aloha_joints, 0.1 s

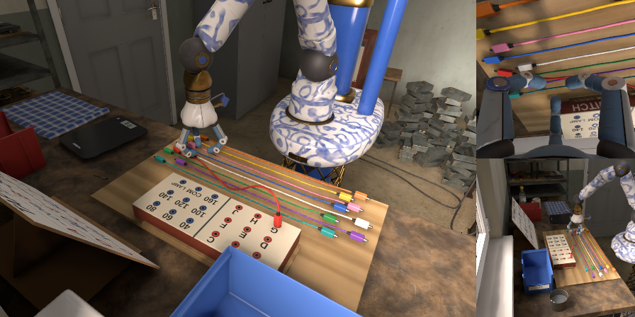R joints 15 23 -10 115 6 42 -78, 435 -163 65, 0 0 -100, 65 76 0, 34, tips 0 -25 133, 22 13 132, -22 12 132. Torso joints 575. Base. Camera 968 263 521, -71 -41 -58, -52 85 3
[0.259, 0.405, -0.178, 2.004, 0.104, 0.741, -1.365, 0.24, 0.000, -0.025, 0.133, 0.022, 0.013, 0.132, -0.022, 0.012, 0.132, 0.575, 0.000, 0.000, 0.000]

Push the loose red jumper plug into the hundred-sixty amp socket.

[0.264, 0.422, -0.175, 2.010, 0.108, 0.719, -1.371, 0.24, 0.000, -0.025, 0.133, 0.021, 0.013, 0.132, -0.021, 0.012, 0.132, 0.575, 0.000, 0.000, 0.000]
